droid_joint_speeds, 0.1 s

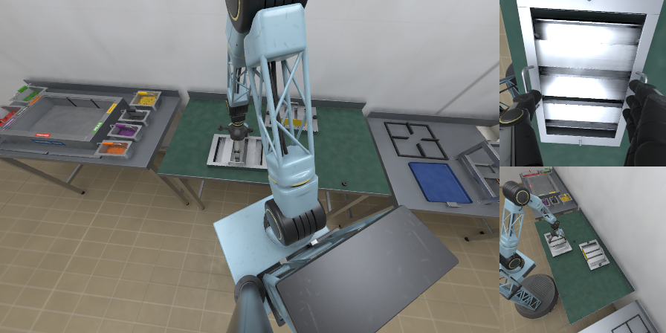R joints 3 28 -2 128 5 25 22, 554 -34 79, -1 2 -100, 86 -51 -2, 152, tips 0 -88 175, 30 90 177, 0 92 176, -30 92 176. Torso joints 551. Base. Camera 1 173 836, 46 -23 -86, -44 -90 0

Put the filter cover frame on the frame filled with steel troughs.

[-0.20, -0.25, -0.16, 0.01, -0.14, 0.20, 0.19, 0.00, 0.000, -0.001, -0.017, 0.000, 0.000, 0.000, 0.000, 0.000, 0.000, 0.000, 0.000, 0.000, 0.000, 0.000, 0.000, 0.00]
